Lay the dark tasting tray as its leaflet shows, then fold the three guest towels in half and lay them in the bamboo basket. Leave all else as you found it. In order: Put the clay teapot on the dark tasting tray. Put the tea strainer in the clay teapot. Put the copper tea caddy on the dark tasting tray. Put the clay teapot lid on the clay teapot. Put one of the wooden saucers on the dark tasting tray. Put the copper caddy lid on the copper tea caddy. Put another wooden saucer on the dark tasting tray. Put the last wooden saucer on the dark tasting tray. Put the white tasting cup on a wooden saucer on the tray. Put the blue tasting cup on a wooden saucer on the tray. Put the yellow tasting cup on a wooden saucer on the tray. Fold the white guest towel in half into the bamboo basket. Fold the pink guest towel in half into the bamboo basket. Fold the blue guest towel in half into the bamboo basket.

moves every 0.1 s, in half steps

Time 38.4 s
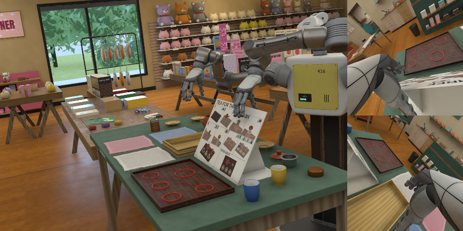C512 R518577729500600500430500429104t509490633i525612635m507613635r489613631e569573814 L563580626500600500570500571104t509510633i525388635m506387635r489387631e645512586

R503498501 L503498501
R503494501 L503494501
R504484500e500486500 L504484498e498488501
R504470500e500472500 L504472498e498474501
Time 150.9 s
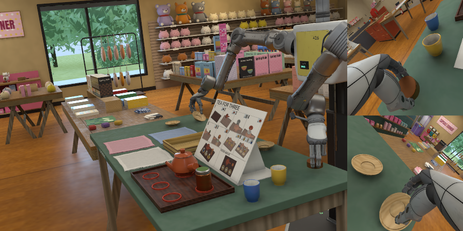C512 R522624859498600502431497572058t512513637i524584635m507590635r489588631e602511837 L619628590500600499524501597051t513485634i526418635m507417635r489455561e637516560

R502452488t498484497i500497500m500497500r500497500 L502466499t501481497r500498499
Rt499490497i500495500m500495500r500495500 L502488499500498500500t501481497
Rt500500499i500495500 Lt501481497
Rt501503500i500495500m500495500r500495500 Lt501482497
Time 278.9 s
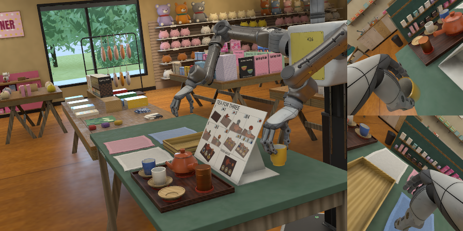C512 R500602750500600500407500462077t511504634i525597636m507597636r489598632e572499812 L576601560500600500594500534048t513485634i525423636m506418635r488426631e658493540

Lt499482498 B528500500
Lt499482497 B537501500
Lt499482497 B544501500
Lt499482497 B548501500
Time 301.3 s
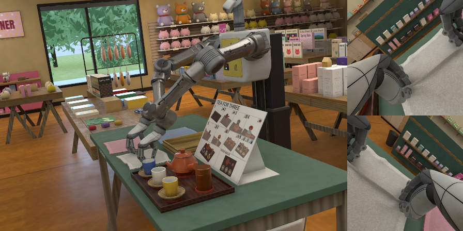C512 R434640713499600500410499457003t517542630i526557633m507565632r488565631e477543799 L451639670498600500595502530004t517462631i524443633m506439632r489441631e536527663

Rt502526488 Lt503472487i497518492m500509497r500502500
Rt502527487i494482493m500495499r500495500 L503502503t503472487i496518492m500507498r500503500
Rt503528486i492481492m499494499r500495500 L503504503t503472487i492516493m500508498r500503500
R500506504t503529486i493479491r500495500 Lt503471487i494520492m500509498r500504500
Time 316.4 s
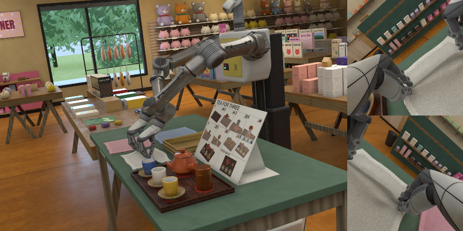C512 R435634713499600500409499458001t516538636i525554636m509556636r489552632e475540802 L452631670499600499595501530000t517461634i526447635m503447635r489449631e537521661

R501484502t507546476 Lt505461480
R502488504t507546476 Lt505461480
R502492504t507546476 Lt505461480
Rt507546476 Lt505461480
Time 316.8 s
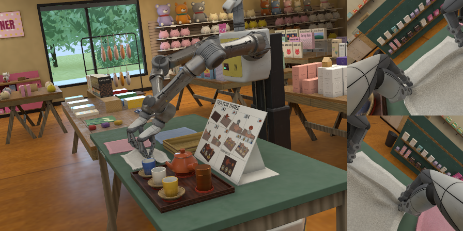C512 R435632713499600500409499458001t516538636i525554636m509556636r489552632e474538802 L452631670499600499595501530000t517461634i526447635m503447635r489449631e537521661

Rt507546476 Lt505461480
Rt507546476 Lt505461480
Rt507546476 Lt505461480
R502492504t507546476 L503490503t505461480
R500482504t507546476 L502480504502502499500t505461480
R500470504t507546476e497478497 L504470505t505461480
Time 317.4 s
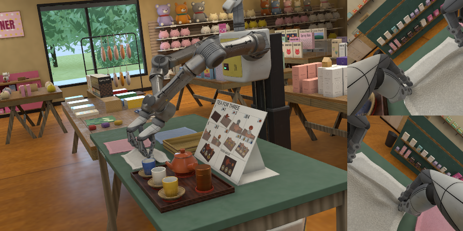C512 R435630713499600500409499458001t516538636i525554636m509556636r489552632e474537803 L452630670500600500596500529000t517461634i526447635m503447635r489449631e538519660

R504462505t507546476 L505462507t505461480
R504456505t507546476 L505458507t505461480
R504458505t507546476 L506458504t505461480
R503458503t507546476 L505458507t505461480
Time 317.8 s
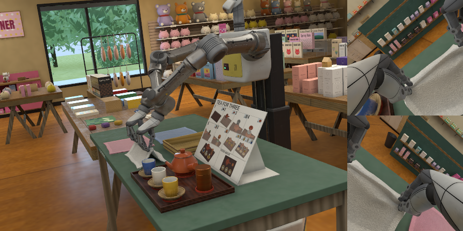C512 R435622713499600499409499458001t516538636i525554636m509556636r489552632e472530804 L452621670499600500596500529000t517461634i526447635m503447635r489449631e540513659

R504460505t507546476 L505458507t505461480
R504458505t507546476 L506458504t505461480
R504458505t507546476e498468494 L506458504t505461480
R504458505t507546476e498468496 L505458507t505461480
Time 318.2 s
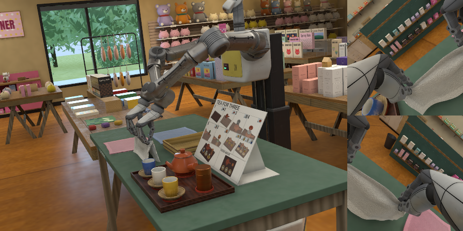C512 R436613713499600499409499458001t516538636i525554636m509556636r489552632e471524806 L452613670499600500596500529000t517461634i526447635m503447635r489449631e542507657

R502458506t507546476 L505458507t505461480
R502458506t507546476 L505460507t505461480
R503458503t507546476 L504458505t505461480
R503466503t507546476 L504466505t505461480
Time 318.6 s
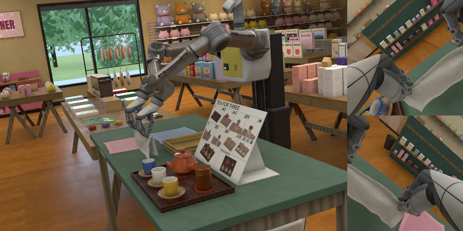C512 R436606714499600499409499458001t516538636i525554636m509556636r489552632e470518807 L453605671499600500596500529000t517461634i526447635m503447635r489449631e545502656

R503476503t507546476 L504474505t505461480
R502486504t507546476 L503486503499500498500t505461480
R502494504t507546476 Lt505461480
Rt507546476 Lt505461480
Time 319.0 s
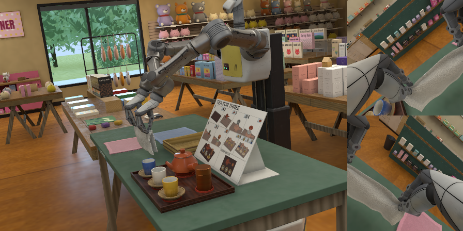C512 R437602714500600500409499458001t516538636i525554636m509556636r489552632e470515808 L453601671500600500596500529000t517461634i526447635m503447635r489449631e545500656

Rt507546476 Lt505461480
Rt507546476 Lt505461480
Rt507546476 Lt505461480
Rt507546476 Lt505461480
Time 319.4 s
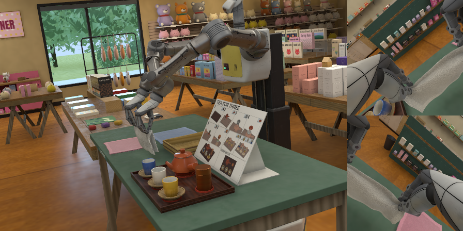C512 R437602714500600500409499458001t516538636i525554636m509556636r489552632e470515808 L453601671500600500596500529000t517461634i526447635m503447635r489449631e545500656

Rt507546476 Lt505461480
Rt507546476 Lt505461480
Rt507546476 Lt505461480
Rt507546476 Lt505461480
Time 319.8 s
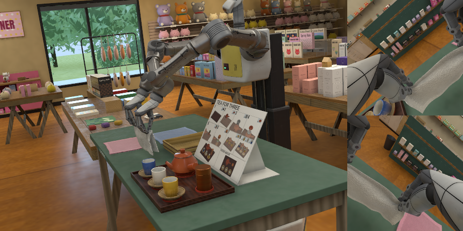C512 R437602714500600500409499458001t516538636i525554636m509556636r489552632e470515808 L453601671500600500596500529000t517461634i526447635m503447635r489449631e545500656

Rt507546476 Lt505461480
Rt507546476 Lt505461480
Rt507546476 Lt505461480
Rt507546476 Lt505461480
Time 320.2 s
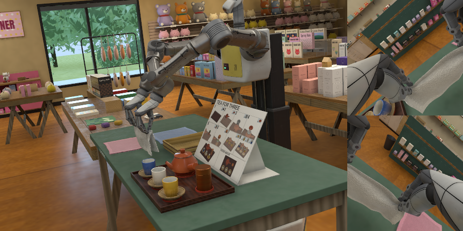C512 R437602714500600500409499458001t516538636i525554636m509556636r489552632e470515808 L453601671500600500596500529000t517461634i526447635m503447635r489449631e545500656

Rt507546476 Lt505461480
Rt507546476 Lt505461480
Rt507546476 Lt505461480
Rt507546476 Lt505461480
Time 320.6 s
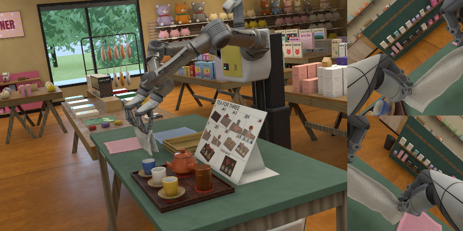C512 R437602714500600500409499458001t516538636i525554636m509556636r489552632e470515808 L453601671500600500596500529000t517461634i526447635m503447635r489449631e545500656

Rt507546476 Lt505461480
Rt507546476 Lt505461480
Rt507546476 Lt505461480
Rt507546476 Lt505461480
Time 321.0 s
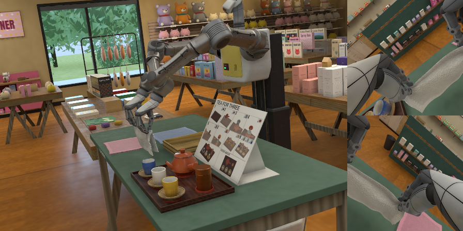C512 R437602714500600500409499458001t516538636i525554636m509556636r489552632e470515808 L453601671500600500596500529000t517461634i526447635m503447635r489449631e545500656

Rt507546476 Lt505461480
R502498510501496502500t507546476 L509498511500496500500t505461480
R502498519501490502500t507546476 L517498525500490500500t505461480
R500496530500482500500t507546476 L527496543500482500500t505461480
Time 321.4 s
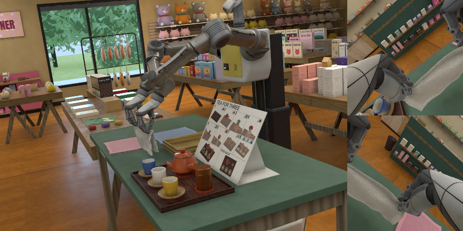C512 R437602715499600500411499455001t516538636i525554636m509556636r489552632e469515810 L455601673500600500595500532000t517461634i526447635m503447635r489449631e545499657

R499496539499478498500t507546476e489490540 L534496555500476500500t505461480e479482522
R500496541499474498500t507546476e489488541 L538496562497474499500t505461480e474484526
R501496539500472500500t507546476 L538496562497474499500t505461480e474488526
R501498539500472500500t507546476 L538498562499474498500t505461480
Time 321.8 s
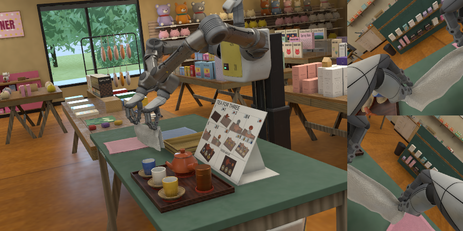C512 R437601723499600500421499439001t516538636i525554636m509556636r489552632e467512820 L462601685499600500587500549000t517461634i526447635m503447635r489449631e542494661

R501498537499474498500t507546476 L536498563499472498500t505461480
R502498536499474498500t507546476 L536498565499472498500t505461480
R502498536500474500500t507546476 L535498566499474498500t505461480
R504496535500472500500t507546476 L535498566499474498500t505461480
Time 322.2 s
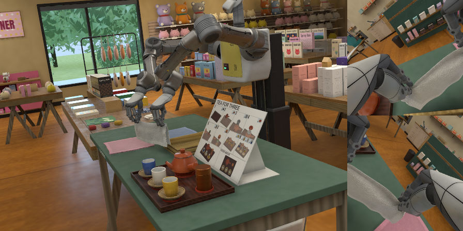C512 R437601730499600500434499425001t516538636i525554636m509555636r489552632e466511829 L469601698500600500576500565000t517461634i526447635m503447635r489449631e536494667

R506496534500472500500t507546476 L535498566499472498500t505461480
R507496532500474500500t507546476 L533498566499474498500t505461480
R505498533500474500500t507546476 L533498566499474498500t505462480
R507498532501474497500t507546476 L533498566500474500500t505462480
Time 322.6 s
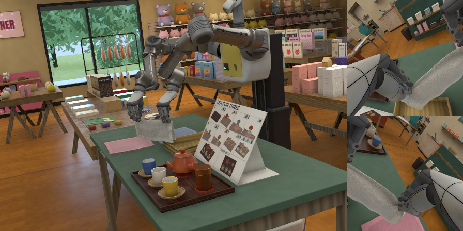C512 R438601737499600499451499413000t516538636i525554636m509555635r489552632e466508837 L476600712500600500561500579000t517460634i526447635m503447635r489449631e528495676

R508498529501474497500t507546476 L530498565500474500500t505462480
R514498527500474500500t507546476 L534500564499474498500t505462480
R521498524500474500500t507546476 L539500560499474498500t505462480
R531500517502474499500t507546476 L546502556499474498500t505462480
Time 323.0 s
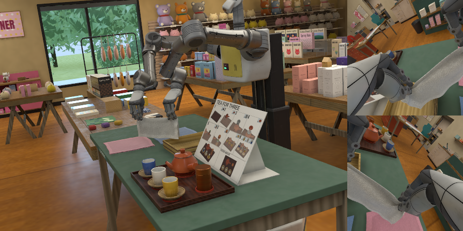C512 R440601742499600499466499406000t516538636i525554636m509555635r489552632e466503840 L482600724500600500547500588000t517460634i527447635m503447635r489449631e521498686

R537500510502474499500t507546476 L550502550500474500500t505462480
R543504508500474500500t507546476 L553504547502474499500t505462480
R544504507500474500500t507546476 L553504547502474499500t505462480e480518539
R547504508502472499500t507546476 L554502549499474498500t505462480
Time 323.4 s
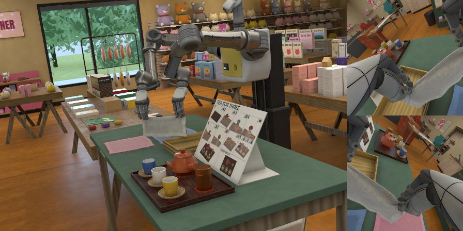C512 R447602745499600499485499401000t516538636i525554636m509555635r489552632e467498839 L493601735500600500528500596000t517460634i527447635m503447635r489449631e516501695

R548502510502472499500t507546476 L554502549499474498500t505462480
R549502507502474499500t507546476 L552502550499474498500t505462480
R551504507502474499500t507546476 L552502550500474500500t505462480
R553504506500472500500t507546476 L550504550502474499500t505462480
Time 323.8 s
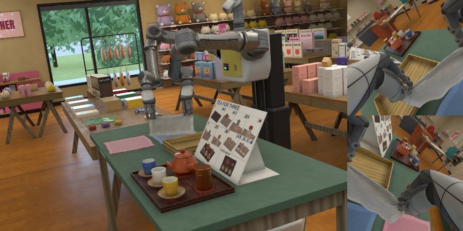C512 R458603747500600499507499400000t516538635i525554636m509555635r489552632e468493836 L505602747499600499507501600000t517460634i527447636m503447635r489449631e512506704

R553502506500472500500t507546476 L549504549502474499500t505462480
R553502508502474499500t507546476 L547504549502474499500t505462481
R553502508502474499500t507546476 L545502548499474498500t505462481
R555504507500472500500t507546476 L545504548499474498500t505463481
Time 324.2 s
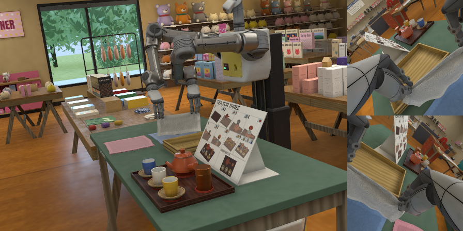C512 R469603749500600499526499404000t516538635i525554636m509555635r489552632e469490833 L514603758500600499487501599000t517459634i527446636m503447636r489449631e510513712

R555504507500472500500t507546476 L545504548502474499500t505463480
R548502506502478499500t506546476 L537502541502478499500t505463480
R537500504502484499500t506546476 L528500529500484500500t505463480
R522502501502490499500t506546476 L517500514502490499500t505463480
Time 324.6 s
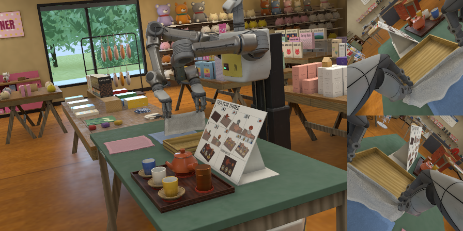C512 R479604750500600499542499409000t516538635i525554636m509555635r489552632e470488830 L522603766500600499471501596000t517459634i527446636m503447636r489449631e508518719

R511500500t506546476 L509500505t505463480
Rt506546476 Lt505463480
Rt506546476 Lt505463480
Rt506546476 Lt505463480
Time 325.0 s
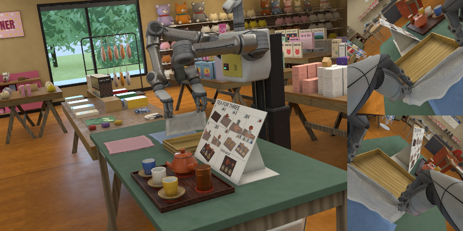C512 R480604750501600499543499410000t516538635i525554636m509555635r489552632e471488829 L523604767501600500469500595000t517458634i527446636m503447636r489449631e508518719

Rt506546476 Lt505463480
Rt506546476 Lt505463480
Rt506546476 Lt505463480
Rt506546476 Lt505463480
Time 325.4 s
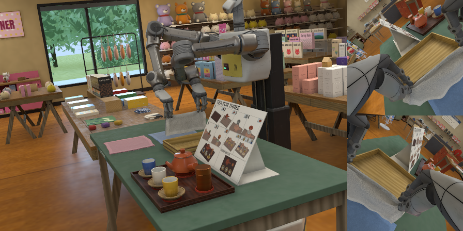C512 R480604750501600499543499410000t516538635i525554636m509555635r489552632e471488829 L523604767501600500469500595000t517458634i527446636m503447636r489449631e508518719

Rt506546476 Lt505463480
Rt506546476 Lt505463480
Rt506546476 Lt505463480
Rt506546476 Lt505463480
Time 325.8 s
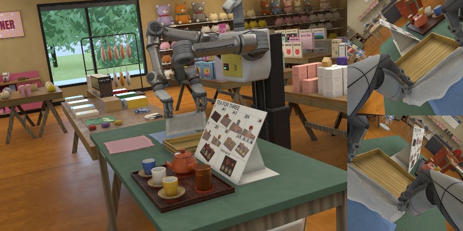C512 R480604750501600499543499410000t516538635i525554636m509555635r489552632e471488829 L523604767501600500469500595000t517458634i527446636m503447636r489449631e508518719

Rt506546476 Lt505463480
Rt506546476 Lt505463481
Rt506546476 Lt505463481
Rt506546476 Lt505463480
Rt506546476 Lt505463480m502513493
Rt506546476 Lt505463480
Rt506546476 Lt505463480
Rt506546476 Lt505463480m497514493
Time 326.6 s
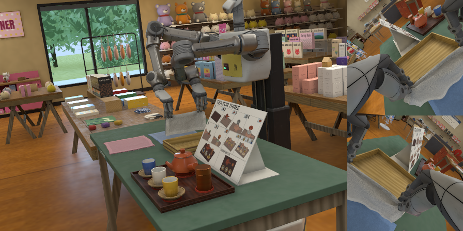C512 R480604750501600499543499410000t516538635i525554636m509555635r489552632e471488829 L523604767501600500469500595000t517458634i527446636m509447636r489449631e508518719

Rt506546476 Lt505462480
Rt506546476 Lt505462480
Rt506546476 Lt505463480m499513492
Rt506546476 Lt505463480
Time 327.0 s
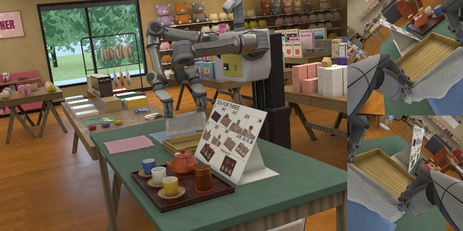C512 R480604750501600499543499410000t516538635i525554636m509555635r489552632e471488829 L523604767501600500469500595000t517458634i527446636m506449635r489449631e508518719

Rt506546476 Lt505463480
Rt506546476 Lt505463480
Rt506546476 Lt505463480
Rt506546476 Lt505463480
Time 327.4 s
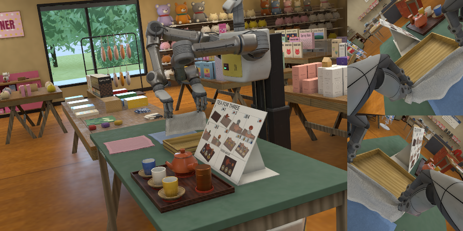C512 R480604750501600499543499410000t516538635i525554636m509555635r489552632e471488829 L523604767501600500469500595000t517458634i527446636m507450635r489449631e508518719

Rt506546476 Lt505463480
Rt506546476 Lt505463480
Rt506546476 Lt505463480
Rt506546476 Lt505463480
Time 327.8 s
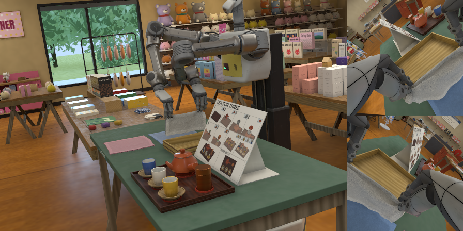C512 R480604750501600499543499410000t516538635i525554636m509555635r489552632e471488829 L523604767501600500469500595000t517458634i527446636m507450635r489449631e508518719

Rt506546476 Lt505463480
Rt506546476 Lt505463480
Rt506546476 Lt505463480
Rt506546476 Lt505463480
Rt506546476 Lt505463480
Rt506546476 Lt505463480
Rt506546476e495512504 Lt505463480
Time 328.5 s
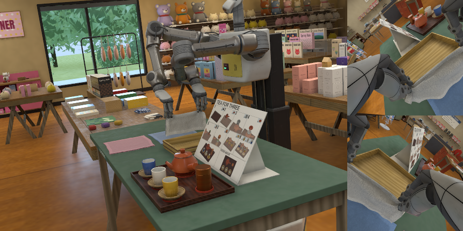C512 R480604750501600499543499410000t516538635i525554636m509555635r489552632e471488829 L523604767501600500469500595000t517458634i527446636m507450635r489449631e508518719

Rt506546476e492522512 Lt505463480
R504500498t506546476e491526515 Lt505463480
Rt506546476e491526515 Lt505463480
Rt506546476e491528519 Lt505463480
